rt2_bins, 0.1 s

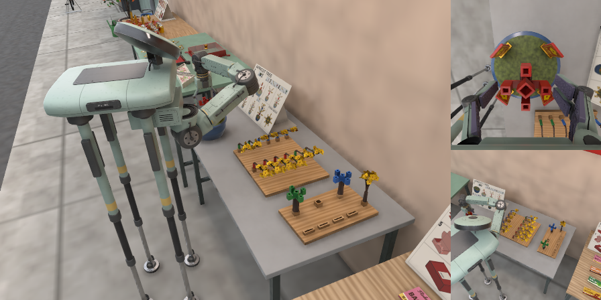R 311 468 211, 0 1 -100, 96 28 0, 100. Base. Camera 372 -1325 1070, 1 83 -56, 99 -7 -8

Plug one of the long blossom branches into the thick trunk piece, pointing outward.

0 128 128 134 128 128 128 42 128 128 128
